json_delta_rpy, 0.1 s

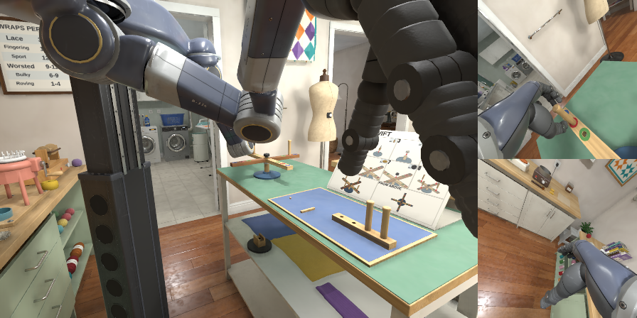R 468 -394 333, 2 1 -100, 41 -91 0, 96, tips 15 -12 123, 21 106 124, 4 106 125, -13 107 122, -28 104 102. L 123 793 176, -2 24 -97, 26 -93 -24, 40, tips 14 -20 124, 24 -74 126, 6 -74 126, -10 -41 64, -21 -40 59. Base. Camera 409 -523 375, -27 94 -22, 96 27 -4

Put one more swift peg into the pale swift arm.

{"left": {"position": {"x": 5.0, "y": -5.8, "z": 14.2}, "rotation": {"roll": 0.4, "pitch": 0.1, "yaw": -1.1}}}
